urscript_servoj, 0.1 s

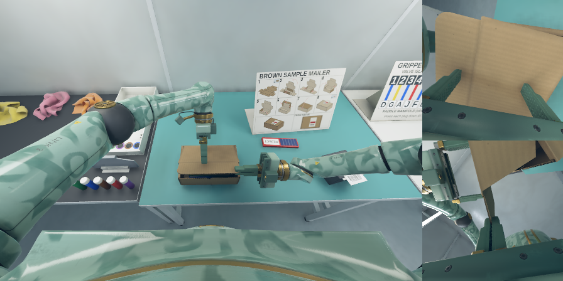R joints 70 46 -131 96 -129 -63 153, 314 -89 185, -1 100 1, -52 0 -85, 2. L joints 71 1 -94 47 146 -120 -1, 399 25 151, -60 -2 -80, 80 2 -60, 109. Torso joints 490. Base. Head 0 55. Camera 97 0 667, 57 0 -82, 0 -100 0
servoj([1.2257, 0.8016, -2.2853, 1.6777, -2.2488, -1.0965, 2.6677]) # right
rq_move(251) # right
servoj([1.2388, 0.0127, -1.6373, 0.8200, 2.5477, -2.0999, -0.0172]) # left
rq_move(1) # left
set_torso([0.490])
set_base([0.000, 0.000, 0.0000])
set_head([0.0014, 0.9600])

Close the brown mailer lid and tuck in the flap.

servoj([1.1706, 0.8048, -2.2408, 1.6537, -2.2787, -1.0900, 2.4434]) # right
rq_move(255) # right
servoj([1.2371, 0.0271, -1.6368, 0.8547, 2.5192, -2.0722, -0.0150]) # left
set_head([0.0026, 0.9593])
